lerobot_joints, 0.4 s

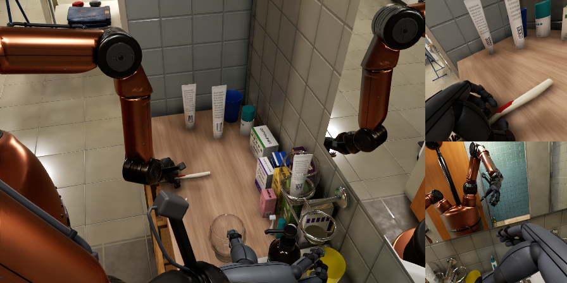R joints 27 14 -10 119 -82 -41 106, 495 -319 468, 44 76 -49, 86 -51 -1, 81, tips 13 -10 103, 18 89 104, 3 90 105, -11 90 102. L joints 12 89 -7 93 47 -58 37, 468 268 -2, 48 -2 -88, -4 -100 0, 14, tips 15 -20 90, 14 -58 91, 5 -36 62, -8 -34 55. Torso joints 369. Camera 355 -568 860, 19 74 -65, 97 -24 1
{"right_j1.pos": 26.5, "right_j2.pos": 14.5, "right_j3.pos": -10.4, "right_j4.pos": 118.7, "right_j5.pos": -82.2, "right_j6.pos": -41.3, "right_j7.pos": 106.4, "right_grip.pos": 100, "right_thumb_x.pos": 12.5, "right_thumb_y.pos": -10.3, "right_thumb_z.pos": 103.3, "right_index_x.pos": 17.8, "right_index_y.pos": 89.0, "right_index_z.pos": 104.3, "right_middle_x.pos": 3.3, "right_middle_y.pos": 89.6, "right_middle_z.pos": 105.3, "right_ring_x.pos": -10.6, "right_ring_y.pos": 89.9, "right_ring_z.pos": 102.2, "left_j1.pos": 11.7, "left_j2.pos": 89.2, "left_j3.pos": -7.3, "left_j4.pos": 92.8, "left_j5.pos": 47.3, "left_j6.pos": -58.4, "left_j7.pos": 36.8, "left_grip.pos": 18, "left_thumb_x.pos": 14.6, "left_thumb_y.pos": -20.1, "left_thumb_z.pos": 90.1, "left_index_x.pos": 14.5, "left_index_y.pos": -57.7, "left_index_z.pos": 91.1, "left_middle_x.pos": 4.8, "left_middle_y.pos": -36.1, "left_middle_z.pos": 62.4, "left_ring_x.pos": -8.3, "left_ring_y.pos": -33.6, "left_ring_z.pos": 55.5, "t1.pos": 368.6}

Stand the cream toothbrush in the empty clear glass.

{"right_j1.pos": 26.4, "right_j2.pos": 14.5, "right_j3.pos": -10.4, "right_j4.pos": 118.6, "right_j5.pos": -82.2, "right_j6.pos": -41.1, "right_j7.pos": 106.5, "right_grip.pos": 100, "right_thumb_x.pos": 12.5, "right_thumb_y.pos": -10.3, "right_thumb_z.pos": 103.3, "right_index_x.pos": 17.8, "right_index_y.pos": 89.0, "right_index_z.pos": 104.3, "right_middle_x.pos": 3.3, "right_middle_y.pos": 89.6, "right_middle_z.pos": 105.3, "right_ring_x.pos": -10.6, "right_ring_y.pos": 89.9, "right_ring_z.pos": 102.2, "left_j1.pos": 11.8, "left_j2.pos": 89.6, "left_j3.pos": -7.4, "left_j4.pos": 92.1, "left_j5.pos": 47.5, "left_j6.pos": -58.2, "left_j7.pos": 36.5, "left_grip.pos": 10, "left_thumb_x.pos": 14.2, "left_thumb_y.pos": -23.3, "left_thumb_z.pos": 90.7, "left_index_x.pos": 14.6, "left_index_y.pos": -50.9, "left_index_z.pos": 91.3, "left_middle_x.pos": 4.8, "left_middle_y.pos": -36.2, "left_middle_z.pos": 61.7, "left_ring_x.pos": -8.0, "left_ring_y.pos": -33.7, "left_ring_z.pos": 55.7, "t1.pos": 368.4}
